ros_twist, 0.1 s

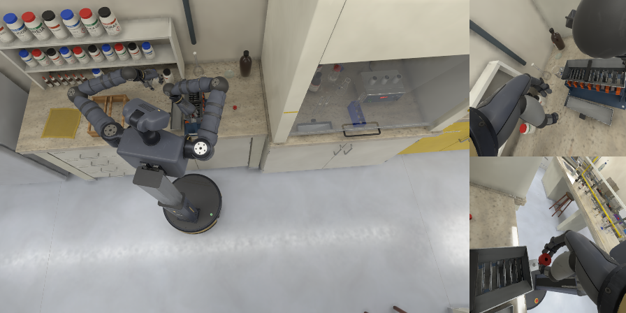R 371 -64 277, 0 0 -100, -38 -92 0, 22, tips 15 27 124, 24 64 125, 7 63 125, -10 42 56, -22 42 51. L 470 161 384, 0 0 -100, -87 50 0, 46, tips 15 -16 124, 24 -77 126, 7 -77 125, -10 -40 66, -21 -39 60. Base. Camera -382 -475 1690, 35 7 -93, 18 -98 -1

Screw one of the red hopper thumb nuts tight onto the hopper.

right_twist: {linear: {x: 0.003, y: 0.004, z: -0.001}, angular: {x: 0.00, y: 0.00, z: 0.00}}
right_gripper: {position: 0.007}
right_thumb: {thumb_x: 0.000, thumb_y: 0.000, thumb_z: 0.000}
right_index: {index_x: 0.000, index_y: 0.000, index_z: 0.000}
right_middle: {middle_x: 0.000, middle_y: 0.000, middle_z: 0.000}
right_ring: {ring_x: 0.000, ring_y: 0.000, ring_z: 0.000}
right_little: {little_x: 0.000, little_y: 0.000, little_z: 0.000}
left_twist: {linear: {x: 0.000, y: 0.000, z: 0.000}, angular: {x: 0.00, y: 0.00, z: 0.00}}
left_gripper: {position: 0.046}
left_thumb: {thumb_x: 0.000, thumb_y: 0.000, thumb_z: 0.000}
left_index: {index_x: 0.000, index_y: 0.000, index_z: 0.000}
left_middle: {middle_x: 0.000, middle_y: 0.000, middle_z: 0.000}
left_ring: {ring_x: 0.000, ring_y: 0.000, ring_z: 0.000}
left_little: {little_x: 0.000, little_y: 0.000, little_z: 0.000}
cmd_vel: {linear: {x: 0.000, y: 0.000}, angular: {z: 0.00}}
